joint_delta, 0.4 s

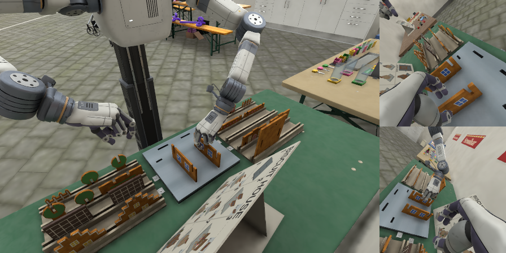R joints -67 111 39 101 155 -39 -90, 478 -284 274, 6 21 -98, 26 94 22, 31, tips 15 24 124, 23 70 126, 6 70 125, -10 40 67, -22 39 60. L joints 62 27 -97 81 96 -37 -50, 490 9 87, 3 -1 -100, 3 100 -1, 32, tips 15 -23 124, 24 -70 125, 6 -70 125, -10 -42 61, -22 -39 55. Torso joints 840. Base. Camera 914 -356 618, -64 44 -63, 59 81 -4

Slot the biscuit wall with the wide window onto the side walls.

R500501500501500501501501t500499500i500500500m500500500r500500500l500500500 L547598479605434539669501t500500500i500500500m500500500r500502505l501500502 B500500500
